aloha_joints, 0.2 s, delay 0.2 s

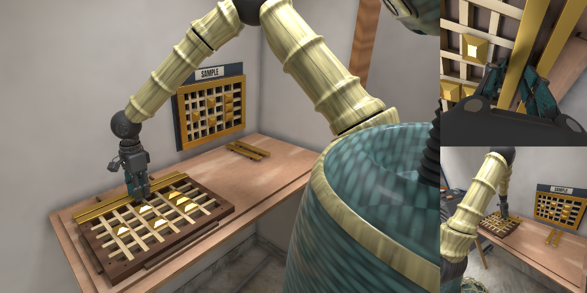R joints 137 10 25 101 -34 -47 -40, 750 -89 57, 0 0 -100, 98 -22 0, 40. Torso joints 512. Camera 96 336 533, 55 -73 -41, -81 -59 -3
[2.397, 0.175, 0.437, 1.762, -0.594, -0.812, -0.694, 0.35, 0.512]

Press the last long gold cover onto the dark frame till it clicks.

[2.390, 0.187, 0.451, 1.672, -0.574, -0.896, -0.743, 0.40, 0.512]
